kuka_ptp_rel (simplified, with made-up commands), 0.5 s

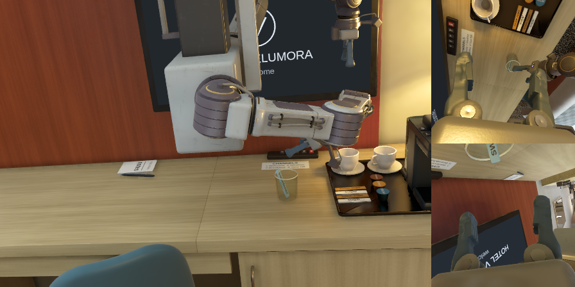R joints 77 -5 87 74 62 -43 27, 209 127 187, -75 42 -51, -50 -86 2, 72. L joints 160 24 30 100 63 -56 -35, 371 252 404, 0 0 -100, 0 -100 0, 72. Torso joints 506. Base. Camera 167 -1073 708, -15 91 -38, 99 12 -11

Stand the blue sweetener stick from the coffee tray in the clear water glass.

END
